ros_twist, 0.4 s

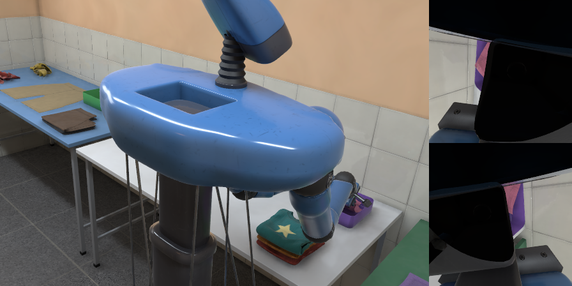R 762 -72 67, 69 8 -72, 72 1 69, 3. L 761 23 64, 69 -6 -72, -72 -1 -69, 2. Base. Camera -727 -644 953, 68 62 -40, 69 -72 5

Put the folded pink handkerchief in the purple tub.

right_twist: {linear: {x: -0.055, y: -0.002, z: -0.026}, angular: {x: 0.00, y: 0.12, z: 0.00}}
right_gripper: {position: 0.002}
left_twist: {linear: {x: -0.057, y: 0.000, z: -0.027}, angular: {x: 0.00, y: 0.14, z: 0.00}}
left_gripper: {position: 0.002}
cmd_vel: {linear: {x: 0.000, y: 0.000}, angular: {z: 0.000}}
